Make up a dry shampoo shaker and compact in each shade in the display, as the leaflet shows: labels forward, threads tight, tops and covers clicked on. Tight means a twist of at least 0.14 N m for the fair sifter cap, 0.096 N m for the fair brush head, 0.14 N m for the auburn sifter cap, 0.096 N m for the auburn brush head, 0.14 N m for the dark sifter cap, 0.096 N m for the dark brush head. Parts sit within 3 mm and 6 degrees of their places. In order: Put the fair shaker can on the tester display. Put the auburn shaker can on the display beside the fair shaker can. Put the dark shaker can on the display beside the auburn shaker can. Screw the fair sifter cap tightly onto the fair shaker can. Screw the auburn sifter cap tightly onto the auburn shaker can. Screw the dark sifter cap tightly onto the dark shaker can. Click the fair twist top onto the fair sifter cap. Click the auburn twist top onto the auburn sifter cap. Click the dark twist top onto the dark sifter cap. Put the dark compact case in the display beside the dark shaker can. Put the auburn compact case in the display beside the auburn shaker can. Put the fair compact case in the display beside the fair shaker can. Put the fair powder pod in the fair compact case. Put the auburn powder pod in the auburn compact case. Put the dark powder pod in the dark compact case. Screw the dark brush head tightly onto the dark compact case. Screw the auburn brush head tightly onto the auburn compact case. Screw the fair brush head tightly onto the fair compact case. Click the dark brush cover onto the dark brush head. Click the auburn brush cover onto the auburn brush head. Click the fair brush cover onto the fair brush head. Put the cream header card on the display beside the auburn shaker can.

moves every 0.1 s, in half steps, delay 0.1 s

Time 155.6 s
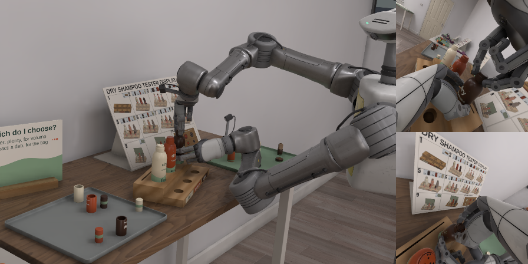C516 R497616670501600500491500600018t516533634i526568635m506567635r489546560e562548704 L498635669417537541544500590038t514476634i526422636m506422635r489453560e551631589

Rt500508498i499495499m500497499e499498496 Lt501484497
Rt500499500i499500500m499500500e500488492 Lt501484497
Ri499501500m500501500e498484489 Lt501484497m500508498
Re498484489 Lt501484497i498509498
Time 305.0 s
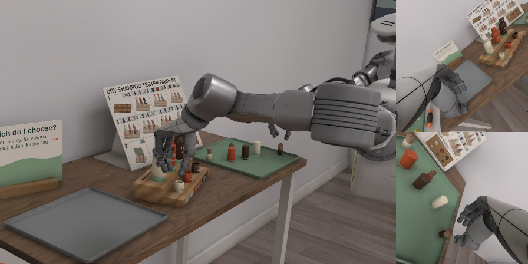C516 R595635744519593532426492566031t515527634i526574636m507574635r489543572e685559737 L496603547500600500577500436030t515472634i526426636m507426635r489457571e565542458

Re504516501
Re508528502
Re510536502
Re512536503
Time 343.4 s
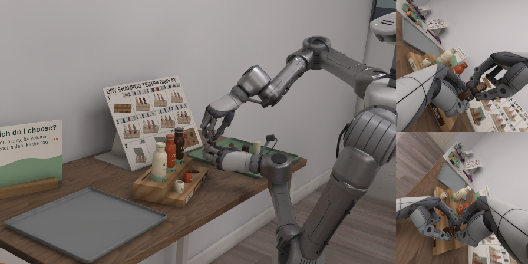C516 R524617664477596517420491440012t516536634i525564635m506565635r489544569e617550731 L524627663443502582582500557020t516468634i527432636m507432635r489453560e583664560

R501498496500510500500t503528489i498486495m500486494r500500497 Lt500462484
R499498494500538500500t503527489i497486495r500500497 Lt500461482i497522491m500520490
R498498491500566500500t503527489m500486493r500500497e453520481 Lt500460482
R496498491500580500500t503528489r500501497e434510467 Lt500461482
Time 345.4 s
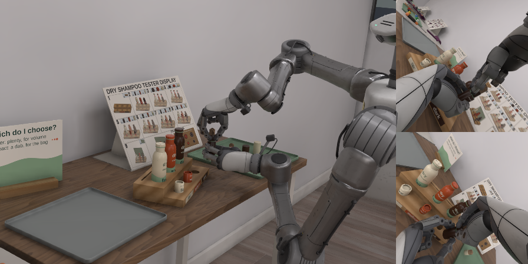C516 R523617663498596528403492523010t517538633i525558633m506570636r489546560e595554718 L524627663443502582582500557020t515469634i527433635m508432635r489453560e583664560

Rt499492500i501512501m501506499r500498504 Lt499462484m497518492
R502498500500490500500t498490500i501516502r500497507 Lt499462484i496518493
R504500501500460500500t498490501i501511502m500501500r500497507e539498529 Lt499462483
R506500501500434500500t499496501i500504502r500499506 Lt499462483i496519493m499518491
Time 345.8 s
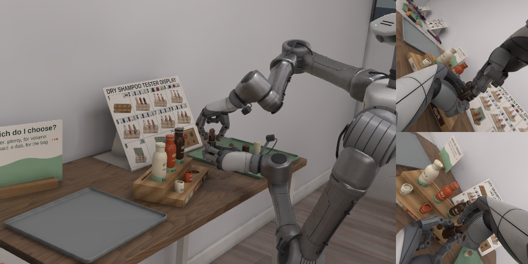C516 R523617664497596528402492518028t515529633i526571634m507575635r489544565e596554719 L524627662443502582582500557020t515469634i526433635m506432635r489453560e583664560

R507498504500422500500t500500501i500500501r500500504 Lt500461483m500519491
R507496504500420500500r500501503 Lt500460482i497521492
R505496503498426502500e566488533 Lt499460482
R503496503498436502500r500500501 Lt499461483
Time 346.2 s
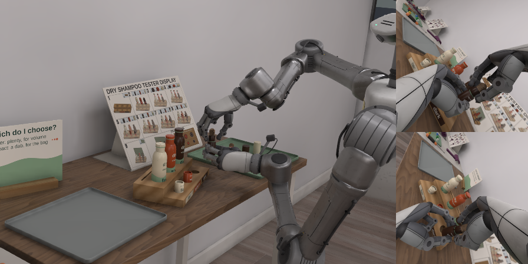C516 R524617664483596524407493464030t515528634i526573635m507574636r489543570e609553728 L524627663443502582582500557020t515469634i525432635m507432635r489453560e583664560

R502496500498458502500 Lt499461483i497520492m498518491
R500498498498476502500 Lt499462483
R500498498 Lt499462483
Lt499462483
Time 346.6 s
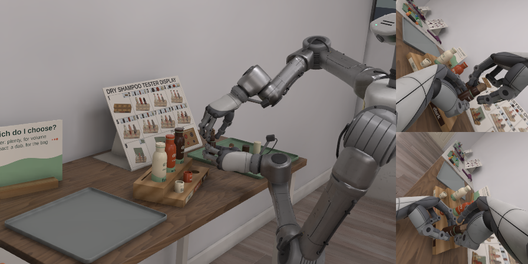C516 R524617665476596518420491441029t515528634i526573635m507574636r489543571e617550731 L524627663443502582582500557020t515469634i526433635m506432635r489453560e583664560

Lt499462483
Lt499461483
Rt500502500i500497500m500497500 Lt499461483
R500498498t501506500i500494500m500493500 Lt499461483
R500498500500500498500t501509500i500491500m500490500 Lt499462483
Rt502510500i500494500m500494500 Lt499462483
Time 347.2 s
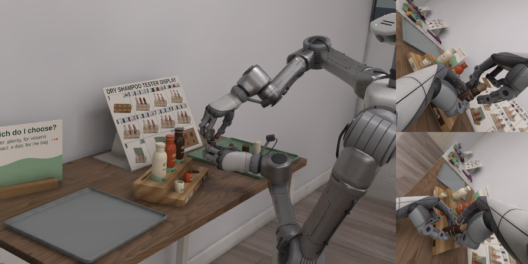C516 R524617665476596517420491441024t515530634i526570636m507571636r489543571e617550731 L524627663443502582582500557020t515469634i526433635m506432635r489453560e583664560

R500498498500500500500t501504500i500494500m500494500 Lt499462483
Rt500506498i499496499m500496498 Lt499461483
Rt501517493i498490496m499491495r500500497 Lt499461483
Rt503528488i497486494m499487492 Lt499461482
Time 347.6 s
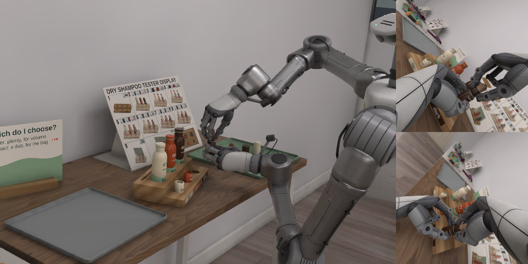C516 R523617665477596517420491441014t516535635i526565636m507565636r489543571e617550731 L524627663443502582582500557020t515469634i526433635m506432635r489453560e583664560

Rt503528488i497486494m499487493r500500497 Lt498461483
Rt503528489i497484494m499487494r500500497 Lt498461483
R501498496500510500500t502527489r500500497 Lt498461483
R499498494500538500500t502527489r500500497 Lt498461483
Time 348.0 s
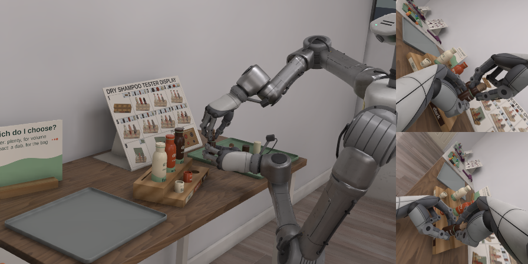C516 R523617665477596517420492441011t516537633i526565635m507563635r489543568e617550731 L524627663443502582582500557020t515469634i526433635m506432635r489453560e583664560

R498498491502566500500t502527489m500489495r500501497 Lt498462483
R496498489502578500500t502527489r500501497 Lt498462483
R496498489502580500500t502528488r500501497e422506456 Lt498461483m499519491
R498498491502574500500t502528488m500495497e423498450 Lt498461482i496522492m499520490
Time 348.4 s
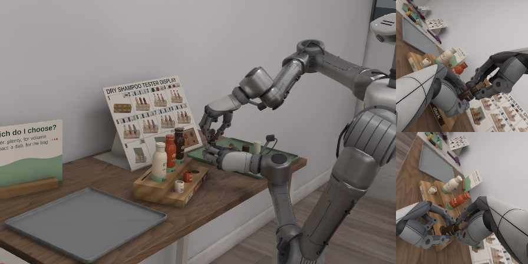C516 R523617665486596524403492475009t516537634i527565635m506558633r489544563e609554728 L524627663443502582582500557020t516468633i526432635m506432635r489453560e583664560

R500496492502564500500t502528488i496483493m500496498r500501498e433494452 Lt498462483i496523491
R500498492502544500500t502527489i495481493m501500501 Lt498462483m500521489
R500496492502524500500t502525490i495479492m501502502r500502499 Lt497463483i497525490
R501498494502510500500t501525489 Lt497463483
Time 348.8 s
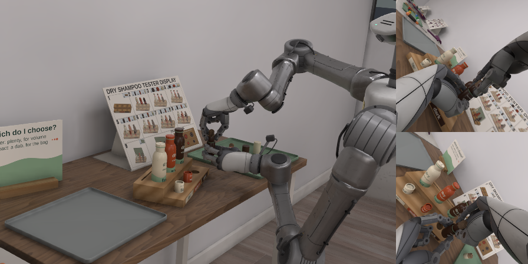C516 R523617664497596528402492519006t517539633i527567636m506555632r489545561e597553720 L524627662444502583583500556020t516467633i525430636m505431636r489453560e583664560

R501498496t501524490i496479492 Lt497463483
Rt501523490i496480492 Lt497463483
Rt501522491m500502501 Lt497463483
Rt500515495i497487496m500501501 Lt497463483
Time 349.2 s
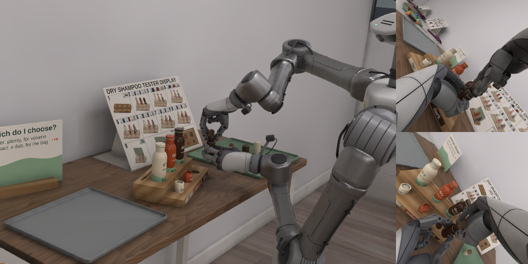C516 R523617664498596529403491523007t517539633i527567636m507556633r489547560e596553719 L524627662444502583583499556020t516467633i525430636m506431636r489453560e583664560

Rt500504499i499497499m500500499 Lt497463483
Rt500499500i500501500m500500499 Lt496463483
Lt496463483
Ri500501500m500501500 Lt496463483
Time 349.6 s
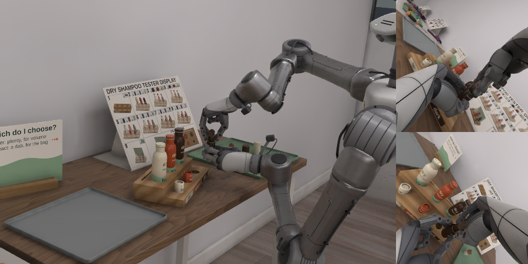C516 R523617664498596529403491523010t516536634i527568636m507557632r489547560e596553719 L524627662443502582582500557020t516467633i525431636m506431636r489453560e583664560

Rt500500499i500501500m500502500 Lt496463483
Rt500498500i500504500m500505501 Lt496463483
Rt499493500i499506500m500513502r500498504 Lt496463483m499522488
R501498494500494500500t498491500m500517502r500499506 Lt496463484i497524491
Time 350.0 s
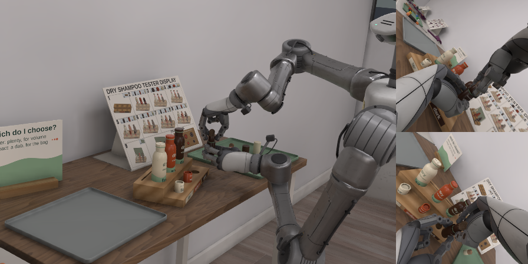C516 R523617664498596529403491523015t516534633i527571636m506560633r489547560e596553719 L524627662443502582582500557020t516467633i525431636m507431636r489453560e583664560

R501498494500478500500t499493500i499502499m500516501r500499506 Lt496462483i497523491m499521489
R501498494500466500500t500498501m500506501r500499506 Lt496461483
R503500497500472500500m500499501r500498505 Lt496460482
R503500497500484500500i500499500 Lt496460482
